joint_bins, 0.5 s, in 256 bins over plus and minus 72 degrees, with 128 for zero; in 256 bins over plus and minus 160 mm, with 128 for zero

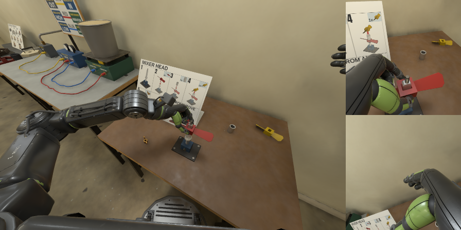R joints 2 73 60 133 -91 77 -73, 360 -329 443, 60 76 -25, 77 -63 -9, 96, tips 15 -12 123, 21 106 124, 4 106 125, -13 107 122, -28 104 102. L joints 72 39 -70 127 65 -57 76, 374 -44 170, -26 -56 -79, -90 43 0, 17, tips 15 -25 124, 15 -69 125, 6 -45 63, -10 -43 56, -22 -42 51. Torso joints 359. Base. Camera 101 3 528, 68 4 -73, 6 -100 0

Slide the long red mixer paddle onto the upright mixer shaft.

128 128 128 128 128 128 128 255 128 128 128 128 128 128 128 128 128 128 128 128 128 128 128 118 129 122 126 117 135 126 6 128 128 128 128 128 128 128 128 128 128 128 128 128 128 128 128 128 128 128
